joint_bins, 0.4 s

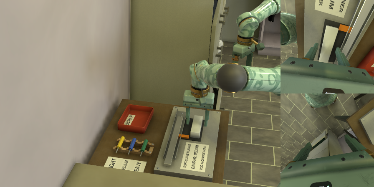R joints 121 13 -98 105 -102 98 -120, 412 4 149, 0 0 -100, 0 100 0, 110. L joints -22 111 20 126 119 -81 6, 390 365 57, -1 1 -100, 88 47 0, 58. Torso joints 257. Base. Camera -428 1695 981, 57 -68 -46, -76 -65 2

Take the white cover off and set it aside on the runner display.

128 128 128 128 128 128 128 255 117 129 128 127 117 138 127 135 128 128 128 128
